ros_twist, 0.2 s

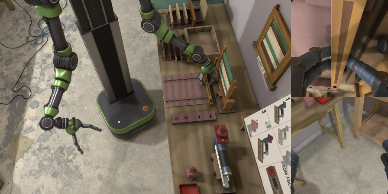R 516 -347 186, 74 37 -56, 41 -91 -6, 126, tips 0 -75 146, 12 74 147, -12 74 147. L 475 470 28, 44 -21 -88, 42 91 -1, 14, tips 0 15 145, 12 -16 146, -12 -16 147. Base. Camera 1074 -216 1395, -46 18 -87, 48 88 -7

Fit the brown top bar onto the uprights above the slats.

right_twist: {linear: {x: 0.000, y: 0.000, z: 0.000}, angular: {x: 0.00, y: 0.00, z: 0.00}}
right_gripper: {position: 0.126}
right_thumb: {thumb_x: 0.000, thumb_y: 0.000, thumb_z: 0.000}
right_index: {index_x: 0.000, index_y: 0.000, index_z: 0.000}
right_middle: {middle_x: 0.000, middle_y: 0.000, middle_z: 0.000}
left_twist: {linear: {x: -0.001, y: -0.001, z: 0.091}, angular: {x: 0.00, y: 0.00, z: 0.00}}
left_gripper: {position: 0.000}
left_thumb: {thumb_x: 0.000, thumb_y: 0.000, thumb_z: 0.000}
left_index: {index_x: 0.000, index_y: 0.000, index_z: 0.000}
left_middle: {middle_x: 0.000, middle_y: 0.000, middle_z: 0.000}
cmd_vel: {linear: {x: 0.000, y: 0.000}, angular: {z: 0.00}}
